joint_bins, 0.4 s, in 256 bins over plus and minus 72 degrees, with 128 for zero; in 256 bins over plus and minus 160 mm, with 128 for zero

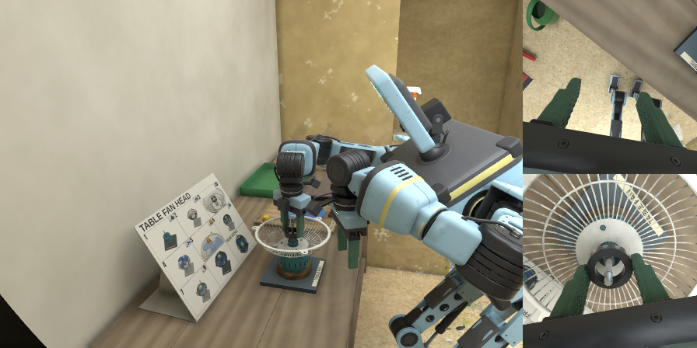R joints 134 10 -87 77 100 -98 -148, 545 -14 153, 1 -1 -100, -58 81 -1, 49. L joints 143 50 -84 107 -70 107 -120, 465 251 222, -1 0 -100, 0 -100 0, 66. Torso joints 335. Base. Camera 710 975 692, -8 -94 -33, -99 10 -6

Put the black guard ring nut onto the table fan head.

127 128 128 129 127 129 128 91 128 128 128 128 128 128 128 153 128 128 128 128
